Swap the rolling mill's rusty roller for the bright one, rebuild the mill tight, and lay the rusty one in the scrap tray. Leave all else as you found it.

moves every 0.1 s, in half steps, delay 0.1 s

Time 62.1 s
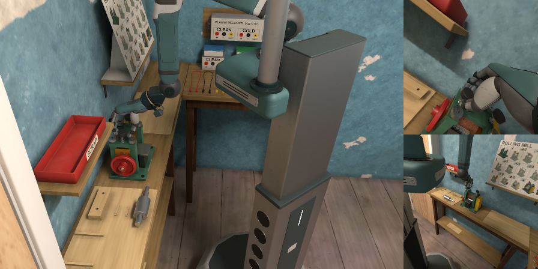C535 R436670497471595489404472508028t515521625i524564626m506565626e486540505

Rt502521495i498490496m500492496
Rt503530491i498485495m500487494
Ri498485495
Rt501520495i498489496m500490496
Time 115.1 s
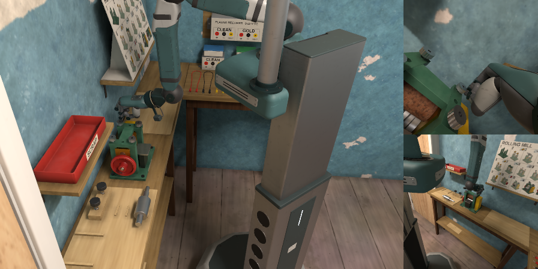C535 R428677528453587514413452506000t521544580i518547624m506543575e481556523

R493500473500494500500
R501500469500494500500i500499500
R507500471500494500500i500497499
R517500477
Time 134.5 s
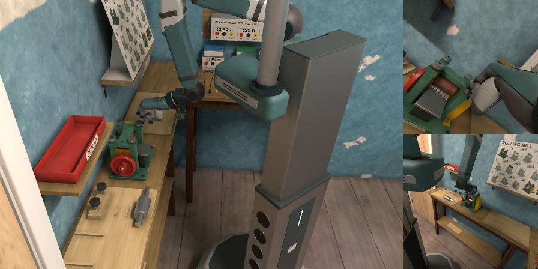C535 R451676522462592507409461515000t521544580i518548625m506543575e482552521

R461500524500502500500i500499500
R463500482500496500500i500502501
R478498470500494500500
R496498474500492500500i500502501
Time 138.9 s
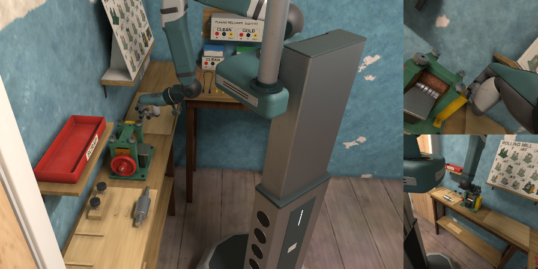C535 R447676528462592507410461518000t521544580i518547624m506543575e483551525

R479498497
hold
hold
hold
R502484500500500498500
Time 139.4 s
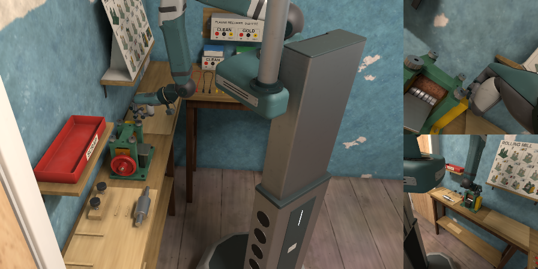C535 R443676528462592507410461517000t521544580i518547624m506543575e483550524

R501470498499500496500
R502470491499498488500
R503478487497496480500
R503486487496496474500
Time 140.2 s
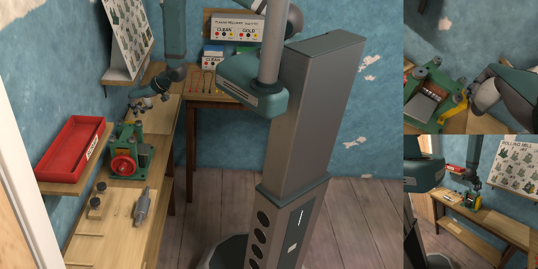C535 R445669524484599503403484516000t521544580i518547624m506543575e490534521

R500500498499500496500
R500500500500500498500
hold
Ri500501500
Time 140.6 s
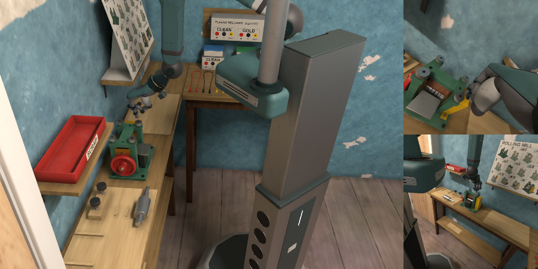C535 R445669524490600502402490515000t521544580i518547624m506543575e491532520

Rt500500508i499509503m500500504
Rt498492529i500528505m499504522
Rt496468543i502547503m499527543
Rt495449534i504548498m500552544
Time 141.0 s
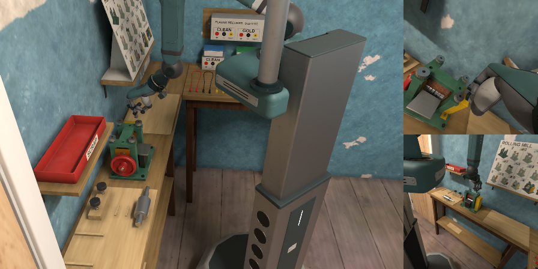C535 R445669524490600502402490515000t520544590i517555627m506543581e491532520

Rt497454516i506531496m501556528
Rt498470501i505517496m502537508
Rt499487498m501519500
hold
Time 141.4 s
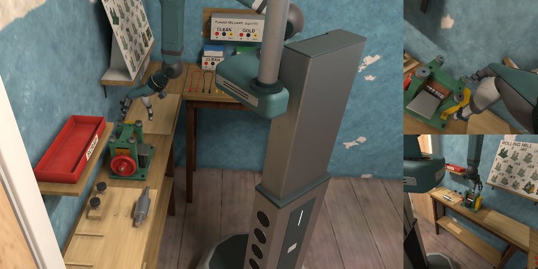C535 R445669524490599502402490515091t516493624i522600626m506599626e491532520

Rm500504500
Rt500502500i500499500m500499500
R500500500498502499500t500516501i500488501m500488500
R500502500493508498500t500516501i500488500
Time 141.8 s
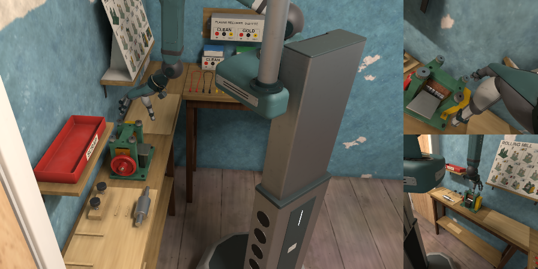C535 R445669524490599502402490515096t515489623i524605625m507606625e491532520

R502502500491510498500t500514501i500491500m500488500
R502502500491510498500t500513500i500491499m500488500
R500502500491512496500t500514500i500488500m500488500
R500502500489512497500t500513500i500489500m500488500
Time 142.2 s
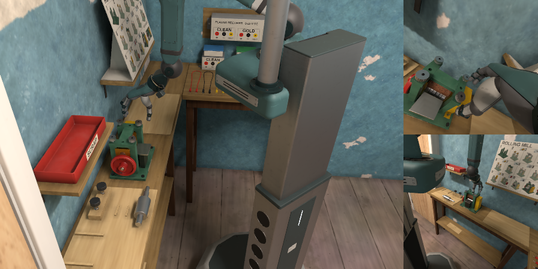C535 R445670523492600496403493522069t515506625i524591626m506591625e491532521

R502502500491512498500t500510500i500488500m500488500
R502502500491510498500t500502500i500494500m500489500
R502508500491510496500t500502500i500495500m500495500
R502520500491510496500t500499500i500499500m500500499
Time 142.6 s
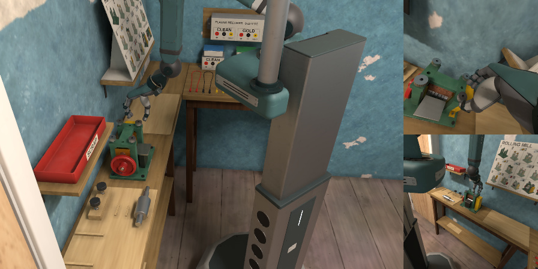C535 R445670523493599489405497531042t515519624i524576626m506576625e491532521

R502524500493508498500t501508499i500495499m500498499
R500522500t500500499i500499500m500499500
R500514500t501510498i500494499m500494499
Rt500499500i500501500m500501500
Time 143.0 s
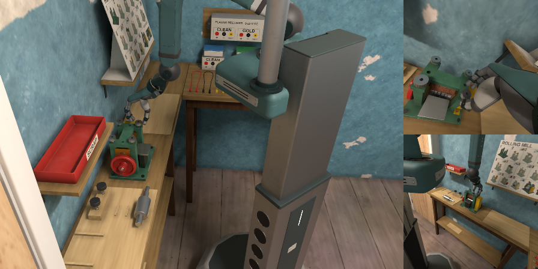C535 R445675523494599485407500536035t516523624i524573625m506573625e489536521

Rt500508499i500496499m500497499
Rt499496501i500501500m500501501
Rt499497501i500501501m500501501
Rt500501501i500498501m500497501
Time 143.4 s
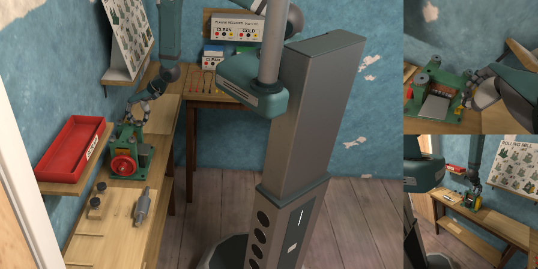C535 R446675523494599485407500536031t515525624i524571625m506571625e489537521

hold
Ri500495500m500495500
Rt500504500i500494500m500495500
Rt500504500i500494500m500495500
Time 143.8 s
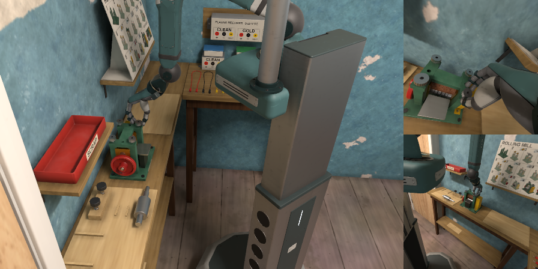C535 R446675523494599485407500536025t515527624i524568626m506568625e489537521

Ri500494500m500495500
Rt500499500i500494500m500495500
Rt499500500i500498500m500499500
Rt500509498i499497499m500497499
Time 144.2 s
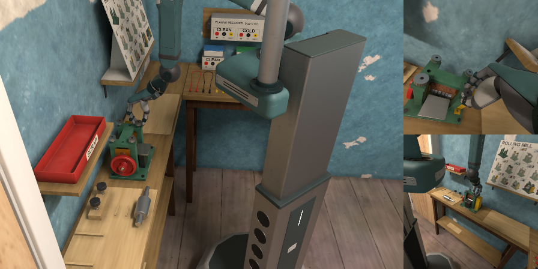C535 R446675523494599485407500536020t515527625i524562626m506563626e489537521

Rt501518495i499495497m500495497
Rt502522493i499492497m499492496
Ri499491497
R500500500504496499500i498490497m499491496
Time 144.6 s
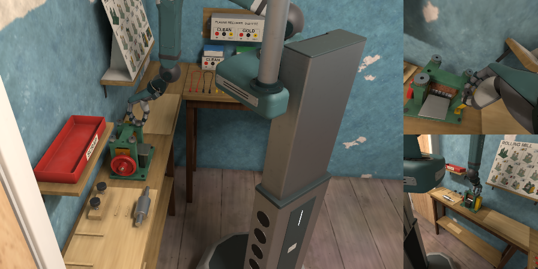C535 R446675523494599485407500536016t515531624i524561625m506563625e489537521

R498498499508488498500
R498496499514482497500
R498496499516478496500
R498494499516478496500
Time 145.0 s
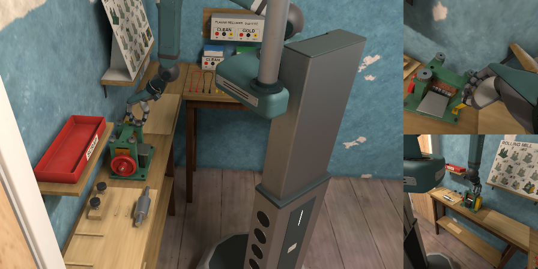C535 R446675522498600492404500526016t516531624i524561625m506562625e489536521

R500494498514480497500
R500496498508488498500
hold
hold
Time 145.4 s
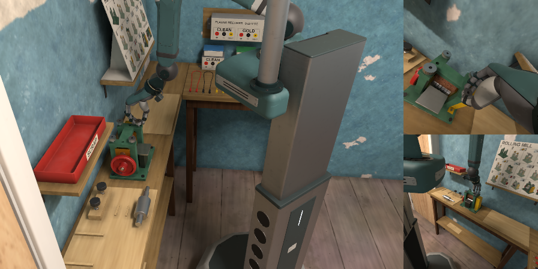C535 R446674522500600499401500515016t516531624i524561625m505562625e489535520

R509486504500500502500
R521476511501502504500
R540494529501508506500
R549520548502514508500
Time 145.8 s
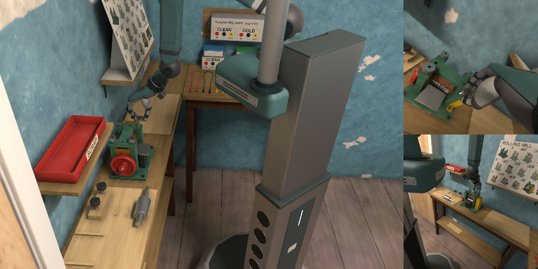C535 R449671524498600500401498516016t516531624i524561625m505562625e491532520

R529536559501516504500
R503542563500516500500
R488542561500514498500
R483538556500512498500
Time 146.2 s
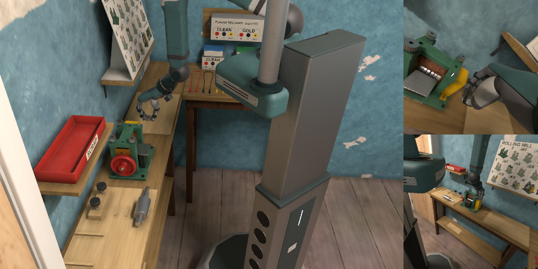C535 R453680536496600501404496528016t516531624i524561625m505562625e489539529

R480546563500512498500
R477556574499514496500
R476562578499514496500
R478564576500512498500
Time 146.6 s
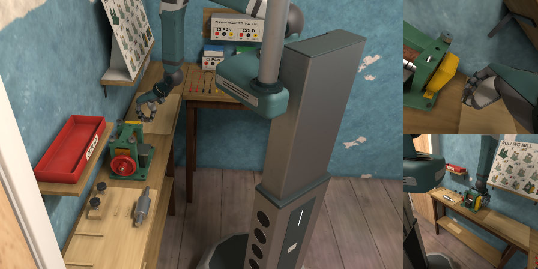C535 R448691551499600500407499538016t516531624i524561625m505562625e488549538

R480564571500512500500
R485564564500510500500
R489558548500508500500
R493550531500504500500
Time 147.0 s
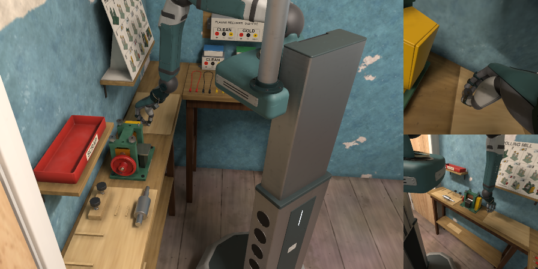C535 R444705565500600500411500545016t516531624i524561625m505562625e487565547

R498536515
R501522506
R502510501t500519494
hold
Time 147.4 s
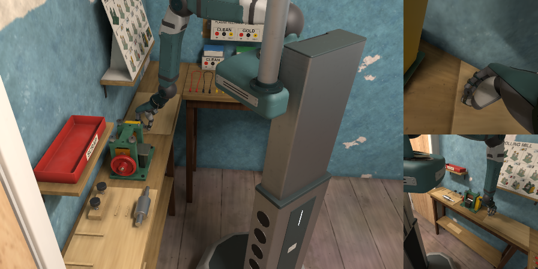C535 R443712568500600500411500546016t515531624i524561625m505562625e488573549

R502502500500500500500
hold
Rt501514496i499493498m500493498
Rt501505499i500498499m500498499
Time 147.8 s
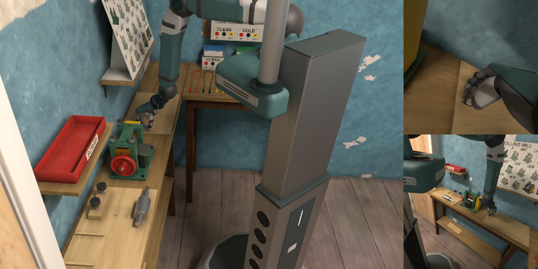C535 R444712568500600500411500546016t514531624i523561625m505563625e488574549

Rt500499500i500501500m500501500
Rt500497500i500503500m500503500
Rt500495500i500505500m500505500
Rt501492500i500510500m500508500
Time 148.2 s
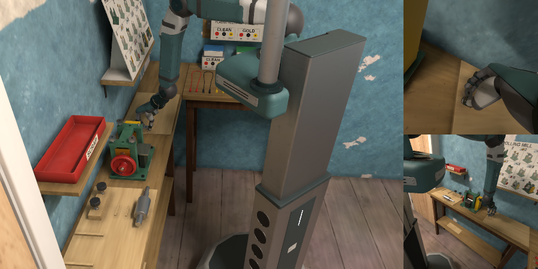C535 R444713568500600500411500546021t514528624i524563625m505565625e488574549

Rt501494500i500508500m501506500
Rt501497500i500504500m501503500
hold
hold
R501474496t500499500i500501500m500501500
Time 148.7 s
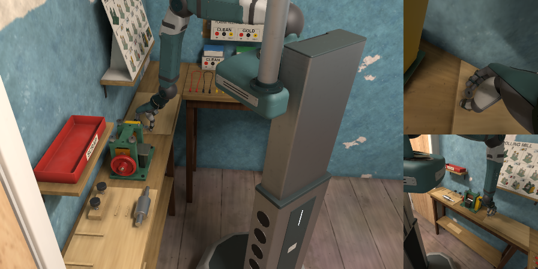C535 R444713568500600500411500546034t515522624i524571625m506571625e488574549

R501446487500498502500
R506426468503494505500
R512418448504490509500
R515420435504488509500
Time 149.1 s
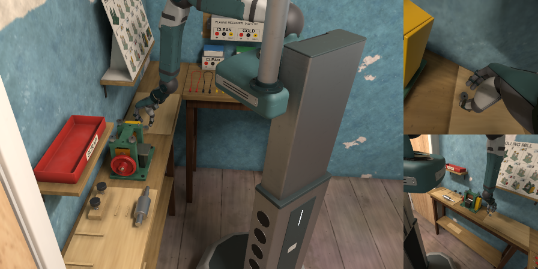C535 R444703564498600501410498544036t515522624i524572625m506572625e488564547

R515424426502486510500
R517432420502484510500
R519442417502484508500
R518456421501484506500
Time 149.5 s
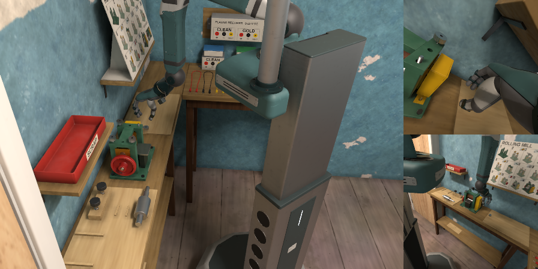C535 R447686549490599504407489535036t515521624i524572625m506572625e488549538

R513464429501484506500
R509466428501484504500
R500464424499482502500
R469464432497484497500
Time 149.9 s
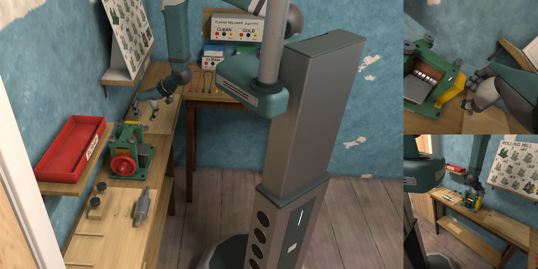C535 R450677533485599504404485523036t515521624i524572625m506572625e488541528

R435466446497486488500
R413476474498490482500
R409490498498496482500
R428508508497500486500
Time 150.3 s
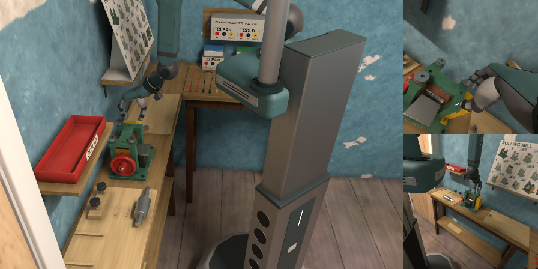C535 R439670522492600501401492513036t515521624i524572625m506572625e490534519

R456524507498500490500
R482528502499500496500
R496522501
R500512500
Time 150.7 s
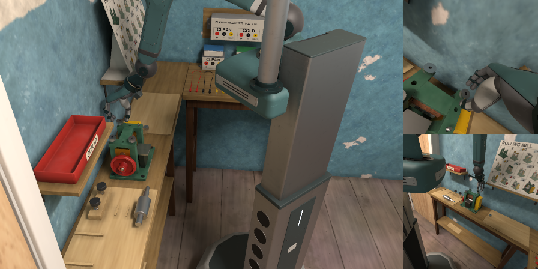C535 R428674523501600500401501513036t515521624i524572625m506572625e487538519

R500504502
hold
hold
Rt500505500i500495500m500495500
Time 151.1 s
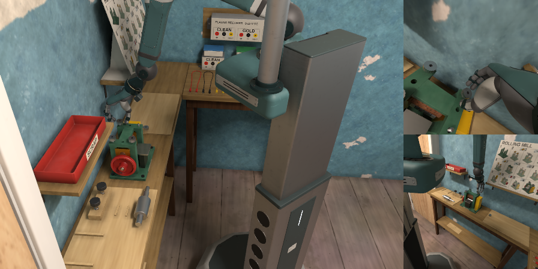C535 R428676524500600500401500513036t515521624i524572625m506572625e487540519

hold
Rm500495500
Rt500504500i500495500m500495500
Rt500504500i500495500m500495500
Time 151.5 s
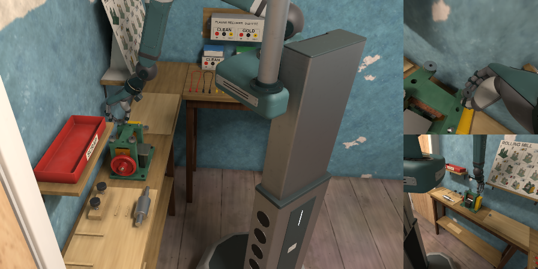C535 R428676524500600500401500513026t515526624i524567625m506567625e487540519

Ri500495500m500495500
Rt500499500i500495500m500495500
Ri500495500m500495500
Rt501505499i499498499m500499499
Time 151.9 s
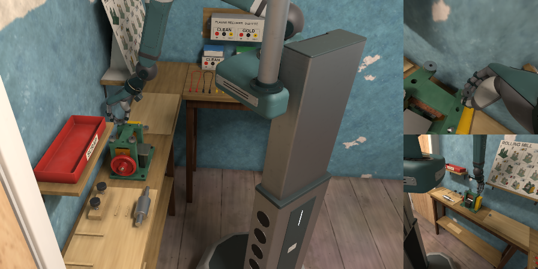C535 R428675524500600500401500513020t515527625i524562626m506562626e487540519

Rt502515497i499497499m500497498
R502500500t502522493i499494497m500494496
Rt502520494i499492497m499492497
R500500500500498500500t502520494i498490497m499491496
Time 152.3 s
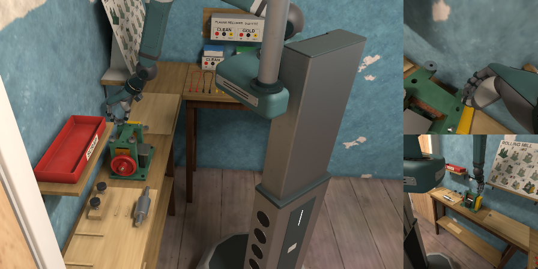C535 R428676524500600500401500513017t515530624i524562625m507562625e487540519

R498498499506492500500t502519494m499490496
R499498496510484500500
R499496496514480499500m500492497
R499496496516478500500
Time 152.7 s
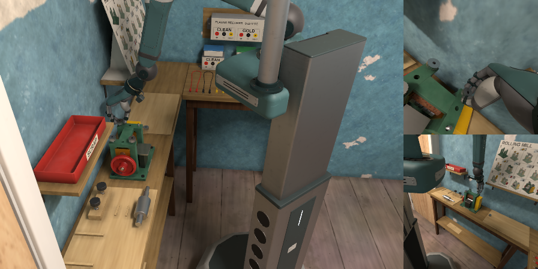C535 R428675523500600506400500505017t515530624i523562625m506561625e487540519

R500494498515480501500t501516495i499491497m500493497
R500494498513484501500t501518495i499490497m500492497
R500496498506490500500t501516495i499491497m500493497
R500498500t501514496i499492498m500494498
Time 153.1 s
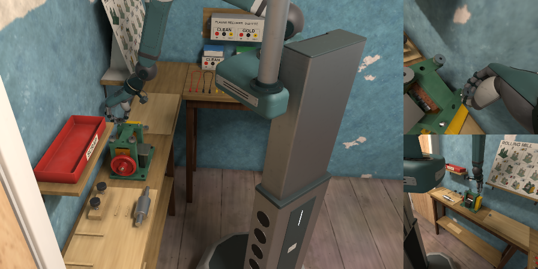C535 R428674523499599516400500491017t515530624i524562625m506561625e487539518

Ri499493498m500495498
hold
R502498500t500513496
R511486501501500504500
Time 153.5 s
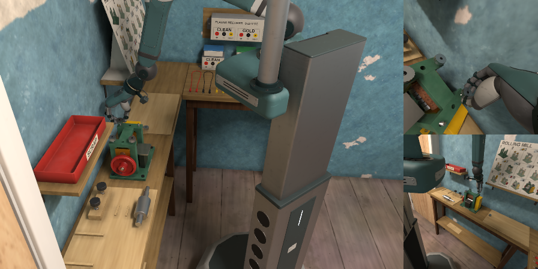C535 R428674523499599516400500491017t515530624i524562626m506561625e487539518

R528478505502502508500
R560490510502504518500
R585508518502506526500
R584522539504512524500t501515496i498491497m500493497
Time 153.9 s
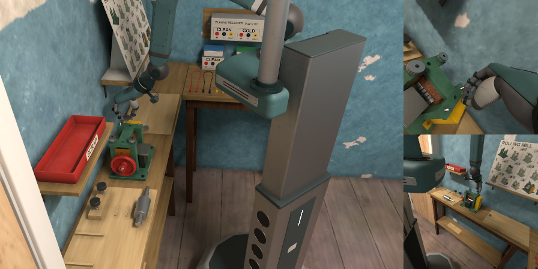C535 R437672525489598517401490492017t515530624i524562626m506562625e489536519

R568528559502516516500t502517495m500492496
R537530567501518506500t502519494i498490496m499491496
R511530569500516498500
R496528569499516494500t501517495i499491497m499493497
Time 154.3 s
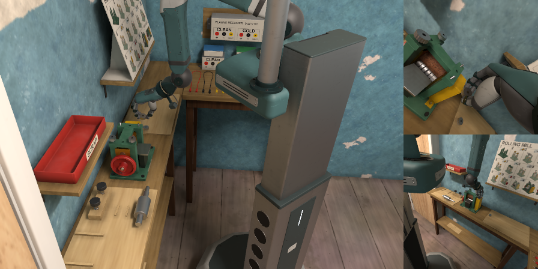C535 R448677537482596520402481504017t515530624i524562625m506561625e487543527

R491532572498514492500t501515496i499492498m500494498
R489542579498516490500t501517495i499491497m500493497
R489552587497518488500t502519494i498490497m500492497
R491560587495516487500
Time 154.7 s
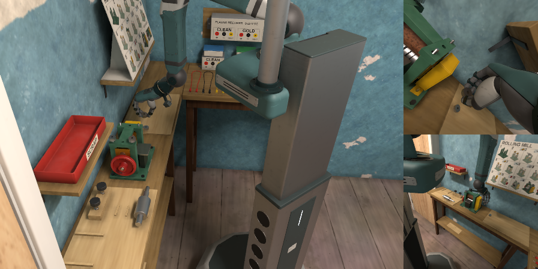C535 R446686553491598520402487516017t515530624i524562625m506561625e487549537

R494566582495516489500
R496568577495514489500
R499568570496512491500
R500562551497510495500
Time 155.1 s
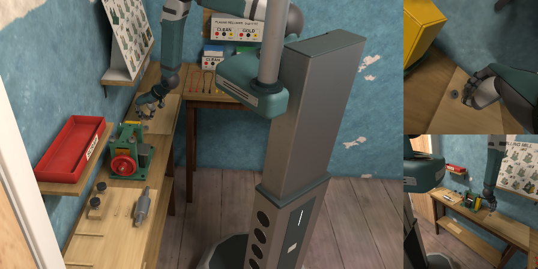C535 R445701570502599517404497528017t515530624i524562625m506561625e489561548

R501552531499506496500
R501536514500502498500
R501524504
R500512502t501516495i499491497m500493497
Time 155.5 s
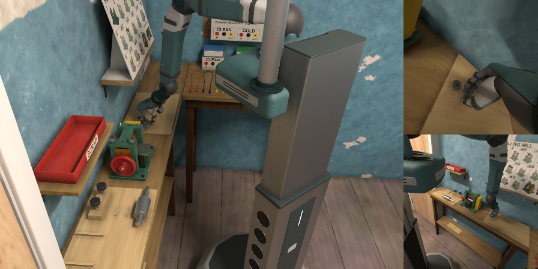C535 R446712576505599515405500532017t515530624i524562625m506561625e489573552

Rt501513497i499492498m500495498
Rt501515496i499492497m500494497
Rt501517495i498491497m499493497
Rt501514496i498493498m500494498
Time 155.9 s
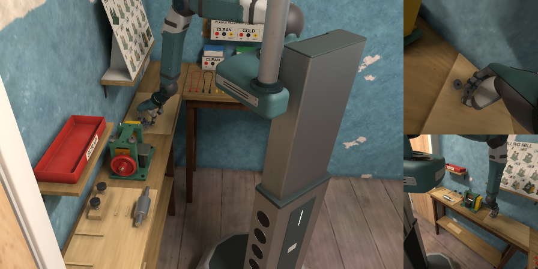C535 R445712576505599515405500532017t515530624i524562625m507561625e489574552

Rt501505499i499498500m500498500
Rt500499500i500501500m500501500
Rt500496500i501503500m500503500
Rt500495500i501505500m500505499
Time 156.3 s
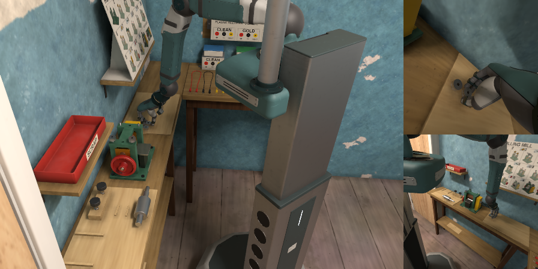C535 R445712576505599515405500532020t515528624i524563626m506562626e489574552

Rt501492500i500510500m500510499
Rt501495500i500511500m500507500
Rt500498500i499510500
Ri499506500
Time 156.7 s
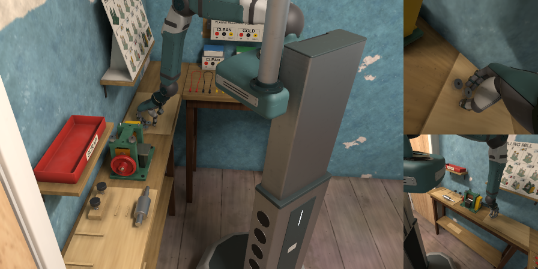C535 R446713576505599515405500532035t515521624i524571625m506571625e489574552

Rt500501500
hold
Ri501500500
hold
R500496500t500499500m500501500
R500476494i500499501
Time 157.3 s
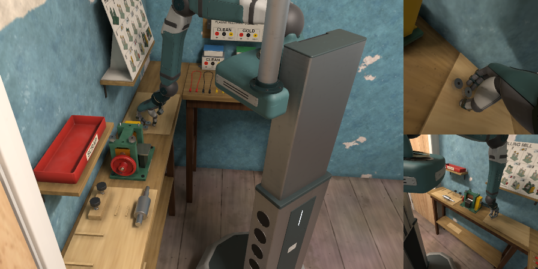C535 R446713576505599515405500532036t515522624i524575625m506571625e489574552

R501454485499500502500i500498500
R503440462497500505500i500497500
R507436438496500507500
R508434426494500510500
